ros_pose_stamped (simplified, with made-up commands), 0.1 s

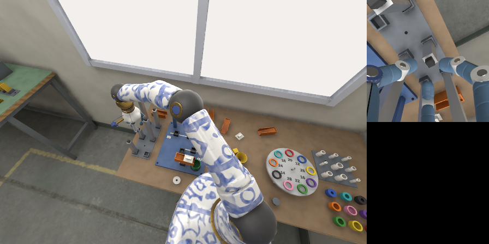R 374 516 142, 1 0 -100, 87 49 1, 34, tips 0 -24 146, 22 13 147, -22 13 147. Base. Camera 10 168 814, 55 13 -82, 24 -97 0
pose: {position: {x: 0.3739, y: 0.5164, z: 0.1419}, orientation: {x: 0.504, y: 0.864, z: 0.001, w: 0.003}}
gripper: {position: 0.0338}
thumb: {thumb_x: 0.0000, thumb_y: -0.0244, thumb_z: 0.1461}
index: {index_x: 0.0218, index_y: 0.0128, index_z: 0.1467}
middle: {middle_x: -0.0216, middle_y: 0.0126, middle_z: 0.1468}
base: {forward: 0.0000, left: 0.0000, turn_left: 0.000}

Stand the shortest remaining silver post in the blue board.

pose: {position: {x: 0.3754, y: 0.5189, z: 0.1286}, orientation: {x: 0.504, y: 0.864, z: -0.002, w: 0.000}}
gripper: {position: 0.0340}
thumb: {thumb_x: 0.0000, thumb_y: -0.0245, thumb_z: 0.1461}
index: {index_x: 0.0217, index_y: 0.0127, index_z: 0.1468}
middle: {middle_x: -0.0219, middle_y: 0.0127, middle_z: 0.1469}
base: {forward: 0.0000, left: -0.0003, turn_left: 0.000}
